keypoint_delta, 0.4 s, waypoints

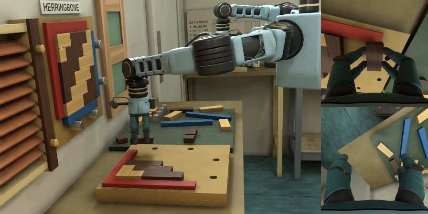R 276 214 1662, 0 100 0, -65 0 -76, 112, tips 19 -66 131, 19 66 131, -19 66 131, -19 -66 131. L -84 366 1092, -1 100 0, 1 0 100, 31, tips 18 24 131, 19 -23 131, -19 -24 131, -19 23 131. Base. Camera 462, -2 24 97, 100 7 0

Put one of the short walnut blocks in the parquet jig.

R500500499500500501500500501 L505500444507500484492500516t500493498i500512496m500511497r500489496 B500500500
